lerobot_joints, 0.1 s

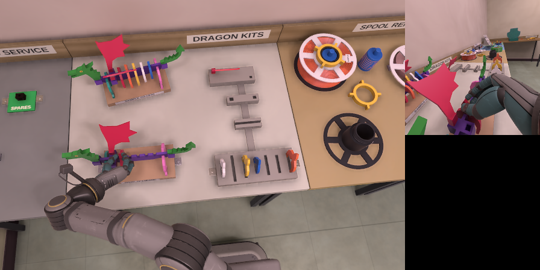R joints -40 51 28 70 104 -96 8, 486 319 131, 78 -1 -63, -1 -100 1, 8, tips 15 28 104, 18 49 106, 4 48 105. Torso joints 503. Base. Camera 213 139 981, 35 -6 -93, -11 -99 3
{"j1.pos": -40.3, "j2.pos": 50.9, "j3.pos": 28.0, "j4.pos": 70.4, "j5.pos": 103.6, "j6.pos": -96.2, "j7.pos": 7.8, "grip.pos": 10, "thumb_x.pos": 15.5, "thumb_y.pos": 28.0, "thumb_z.pos": 104.2, "index_x.pos": 18.2, "index_y.pos": 48.9, "index_z.pos": 105.6, "middle_x.pos": 3.5, "middle_y.pos": 48.5, "middle_z.pos": 104.5, "t1.pos": 502.8, "forward.pos": 0.0, "left.pos": 0.0, "turn_left.pos": 0.0}

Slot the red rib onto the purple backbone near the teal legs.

{"j1.pos": -37.7, "j2.pos": 44.2, "j3.pos": 29.2, "j4.pos": 78.3, "j5.pos": 105.3, "j6.pos": -95.9, "j7.pos": 8.8, "grip.pos": 14, "thumb_x.pos": 15.6, "thumb_y.pos": 26.3, "thumb_z.pos": 104.6, "index_x.pos": 17.2, "index_y.pos": 51.2, "index_z.pos": 105.9, "middle_x.pos": 3.6, "middle_y.pos": 50.1, "middle_z.pos": 104.7, "t1.pos": 502.9, "forward.pos": -0.1, "left.pos": 0.1, "turn_left.pos": 0.0}
